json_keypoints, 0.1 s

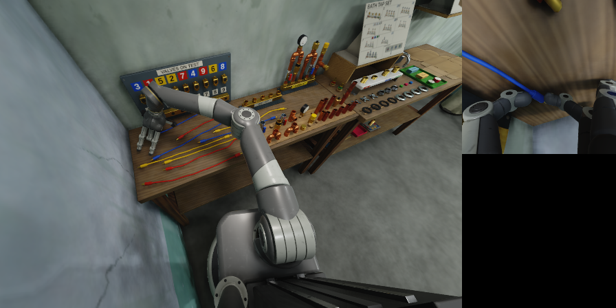R 640 490 6, 4 35 -94, -95 30 7, 21, tips 0 -25 157, 30 118 163, 0 19 160, -30 116 165. Base. Camera 10 148 693, 56 -6 -83, -11 -99 0
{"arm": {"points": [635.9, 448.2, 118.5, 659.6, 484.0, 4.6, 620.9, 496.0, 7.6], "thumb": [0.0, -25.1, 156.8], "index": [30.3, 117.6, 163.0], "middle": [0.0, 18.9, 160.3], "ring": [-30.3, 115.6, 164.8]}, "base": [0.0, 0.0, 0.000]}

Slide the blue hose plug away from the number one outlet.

{"arm": {"points": [637.3, 447.1, 116.7, 654.5, 484.1, 3.1, 629.8, 491.6, 4.7], "thumb": [0.0, -20.1, 155.8], "index": [30.3, 108.5, 170.0], "middle": [0.0, 10.1, 155.4], "ring": [-30.3, 107.6, 170.8]}}
